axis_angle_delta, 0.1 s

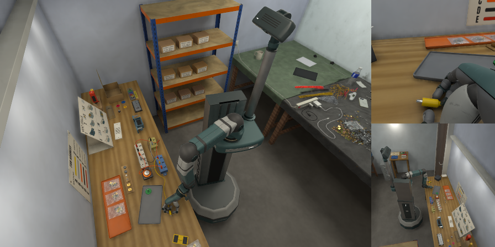R 333 -442 -2, 66 -17 -73, -25 -97 0, 12, tips 18 28 106, 18 65 107, 6 44 74. Base. Camera 738 -422 1311, -65 13 -75, 20 98 0

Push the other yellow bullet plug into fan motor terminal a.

position: 0.0 0.0 -0.3; rotation: 0.96 -0.05 -0.26 0.3; gripper: 1.3; thumb: -0.1 0.0 0.0; index: -0.1 0.2 0.1; middle: -0.1 0.0 0.1
base: 0.0 0.0 0.0
